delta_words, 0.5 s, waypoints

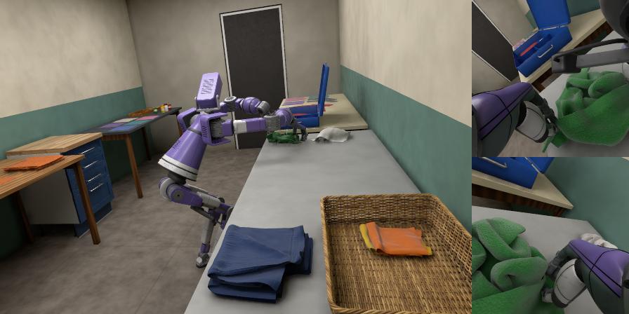R 373 593 2264, -3 100 -1, 90 3 44, 26, tips 15 30 123, 20 70 124, 4 71 124, -12 69 122. L 194 532 2322, 0 100 0, -34 0 -94, 0, tips 16 -41 123, 21 -56 126, 4 -54 125, -12 -49 121. Base. Camera 608, -3 28 96, 99 12 0

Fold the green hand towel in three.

R left 1 down 5 near 1 tipaway 0 close 21t501513497i500489498m500492499r500495500 L right 0t501485494i499512495m500504497r500500500 B500500500
